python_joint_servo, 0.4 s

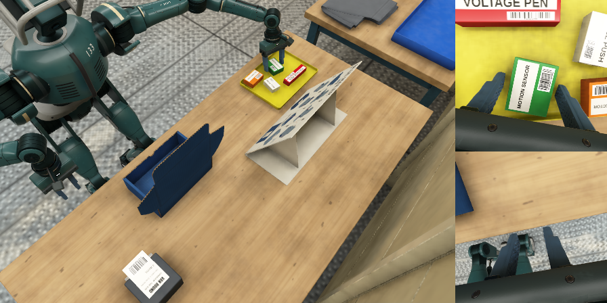R joints 127 68 -112 127 -80 87 -124, 373 -272 921, 15 0 -99, 0 -100 0, 35. L joints 103 73 -119 47 115 -69 -47, 461 664 806, 25 -7 -96, -27 -96 -1, 72. Torso joints 264. Base. Camera 997 -320 1873, -32 41 -85, 76 65 3
right.servo_j([2.211, 1.194, -1.963, 2.213, -1.388, 1.522, -2.158])
right.gripper.move(0.035)
left.servo_j([1.797, 1.278, -2.082, 0.825, 2.013, -1.209, -0.820])
left.gripper.move(0.072)
torso.move(0.264)
base.move(0.000, 0.000, 0.000)

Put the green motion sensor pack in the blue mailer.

left.servo_j([1.795, 1.278, -2.081, 0.826, 2.012, -1.208, -0.820])
left.gripper.move(0.066)
